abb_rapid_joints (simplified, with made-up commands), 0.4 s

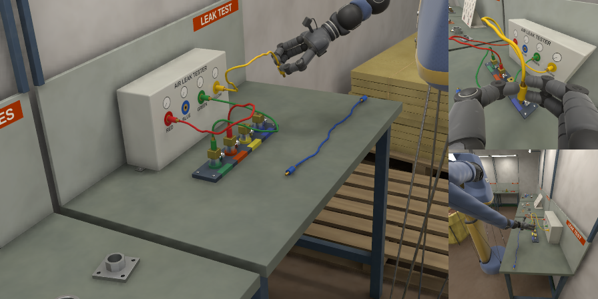R joints 65 90 -119 122 18 -1 147, 581 -426 214, 73 50 -46, 58 -81 6, 8, tips 0 -17 158, 15 12 159, -15 14 159. Torso joints 934. Base. Camera 141 1365 852, 30 -85 -44, -95 -30 -7
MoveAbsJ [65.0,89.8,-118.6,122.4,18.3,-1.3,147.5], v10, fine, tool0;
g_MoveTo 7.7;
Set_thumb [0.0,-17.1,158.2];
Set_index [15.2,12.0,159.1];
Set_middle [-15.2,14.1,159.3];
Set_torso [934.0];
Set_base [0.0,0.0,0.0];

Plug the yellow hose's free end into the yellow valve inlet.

MoveAbsJ [56.3,75.2,-123.9,123.9,53.8,-16.3,138.7], v200, fine, tool0;
g_MoveTo 0.0;
Set_thumb [0.0,-5.5,151.4];
Set_index [15.2,2.3,154.2];
Set_middle [-15.2,4.6,154.5];
Set_base [-0.1,0.0,0.0];
